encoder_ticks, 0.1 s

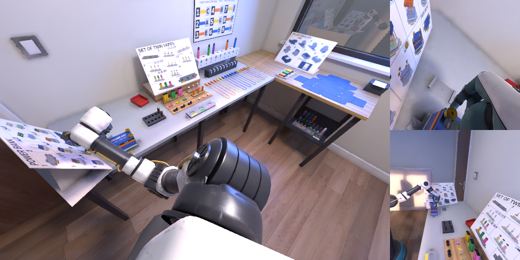R joints 30 8 91 -8 -85 23, 571 -324 101, 0 0 -100, 90 -44 0, 5, tips 14 32 124, 15 61 125, 7 44 65, -10 41 58, -22 41 53. Torso joints 348. Base. Head -69 47. Camera 37 -78 647, 22 -63 -74, -93 -36 3
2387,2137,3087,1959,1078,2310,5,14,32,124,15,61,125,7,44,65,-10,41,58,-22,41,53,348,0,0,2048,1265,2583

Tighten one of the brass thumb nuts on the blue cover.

2398,2107,3060,1867,1067,2401,0,20,67,109,22,28,108,7,45,63,-10,42,56,-22,42,51,348,0,0,2048,1265,2583
